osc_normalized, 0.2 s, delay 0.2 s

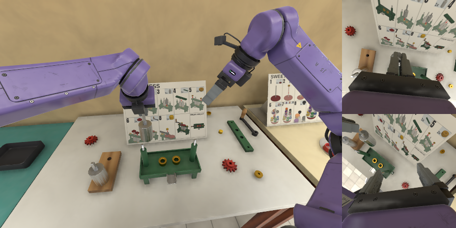R 468 -296 321, 36 28 -89, 60 -80 0, 94. L 535 -61 255, 48 -11 -87, -23 -97 0, 10. Base. Camera 134 -29 539, 75 -26 -61, -33 -95 0

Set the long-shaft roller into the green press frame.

[0.000, 0.000, 0.000, 0.000, 0.000, 0.000, -1.00, -0.187, -0.017, -0.004, -0.001, -0.001, 0.007, 1.00, 0.000, 0.000, 0.000]
